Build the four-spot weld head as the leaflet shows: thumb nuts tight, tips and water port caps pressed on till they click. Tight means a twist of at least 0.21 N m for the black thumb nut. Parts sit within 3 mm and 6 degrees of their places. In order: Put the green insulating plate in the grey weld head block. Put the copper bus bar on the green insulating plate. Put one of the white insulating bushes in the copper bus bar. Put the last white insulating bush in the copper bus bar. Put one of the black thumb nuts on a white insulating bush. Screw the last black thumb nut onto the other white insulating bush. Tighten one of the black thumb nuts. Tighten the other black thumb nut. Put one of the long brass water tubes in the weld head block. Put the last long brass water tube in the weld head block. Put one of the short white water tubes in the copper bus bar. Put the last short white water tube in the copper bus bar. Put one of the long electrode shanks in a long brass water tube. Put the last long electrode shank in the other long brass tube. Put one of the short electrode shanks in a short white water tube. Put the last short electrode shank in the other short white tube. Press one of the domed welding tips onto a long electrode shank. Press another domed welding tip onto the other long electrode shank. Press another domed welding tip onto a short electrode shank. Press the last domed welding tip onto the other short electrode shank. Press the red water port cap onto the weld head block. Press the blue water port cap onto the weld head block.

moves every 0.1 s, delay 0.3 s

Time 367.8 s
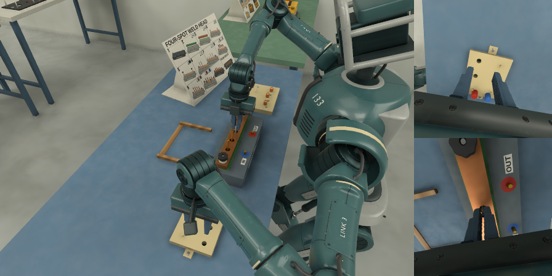C542 R527661442501600499594499465015e559581505 L496655339501600498406501534035e545612285

R501486502
R502475508
R508475524
R514485540
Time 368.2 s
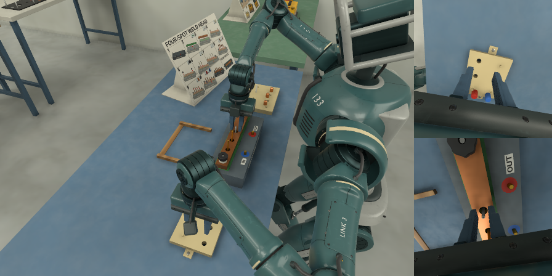C542 R527661442501600499594499465020e560580506 L496655339501600498406501534035e545612285

R517495550
R518502552e542507538
R519505552e544510535
R519506552e546513532
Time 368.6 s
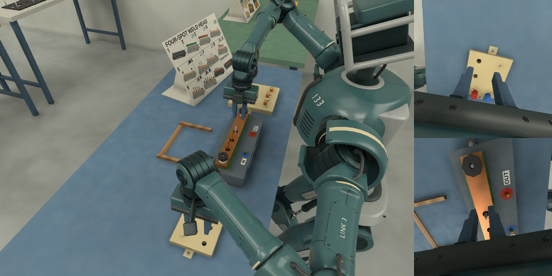C542 R532652456500600499594499465020e572579518 L496655339501600499406501534035e545612285

R519506553
R519505553
R519505553
R518505553
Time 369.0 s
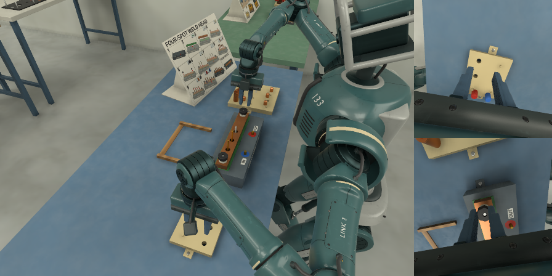C542 R539654475500600498594499465020e591585532 L496655339501600499406501534035e545613285

R518505553
R518505553e546523508
R519505553
R517506552
